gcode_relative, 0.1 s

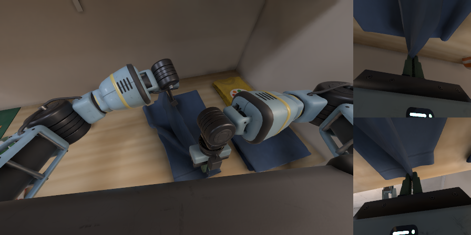R 273 -120 858, -25 -3 -97, 15 -99 -1, 5. L 632 11 917, 60 8 -79, -14 99 0, 3. Base. Head -6 54. Camera 186 -8 1301, 58 -6 -81, -10 -100 0

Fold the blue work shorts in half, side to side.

T1 G91 G1 X0.0 Y0.0 Z0.0 A0.0 B0.0 C0.0 S0.0
T2 G91 G1 X0.0 Y0.0 Z0.0 A0.0 B0.0 C0.0 S0.0
M100 (base) 1.1 -4.8 -0.3
